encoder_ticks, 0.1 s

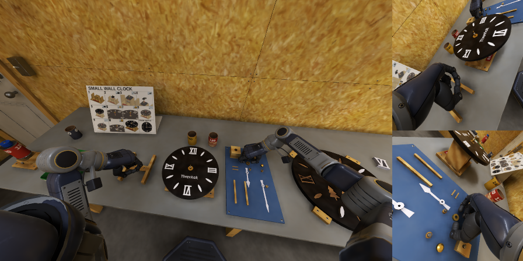R joints 41 69 -93 52 114 -74 -94, 531 -208 11, 0 2 -100, -12 99 2, 17, tips 17 24 106, 17 69 108, 6 43 74, -10 40 66, -22 39 60. L joints 87 24 -46 126 60 -113 -36, 331 302 144, 0 0 -100, -82 57 0, 0, tips 17 -40 104, 22 -50 106, 7 -44 64, -10 -42 57, -22 -41 52. Torso joints 651. Base. Camera 114 12 635, 70 10 -70, 15 -99 0
2514,2839,992,2642,3350,1201,979,17,17,24,106,17,69,108,6,43,74,-10,40,66,-22,39,60,3037,2320,1521,3477,2733,764,1637,0,17,-40,104,22,-50,106,7,-44,64,-10,-42,57,-22,-41,52,651,0,0,2048

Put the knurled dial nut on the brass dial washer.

2511,2835,987,2634,3352,1206,971,17,17,25,106,17,70,108,6,44,73,-10,40,66,-21,39,59,3036,2323,1522,3477,2735,764,1639,1,18,-38,105,21,-53,107,7,-44,63,-10,-43,55,-22,-42,50,650,0,0,2048
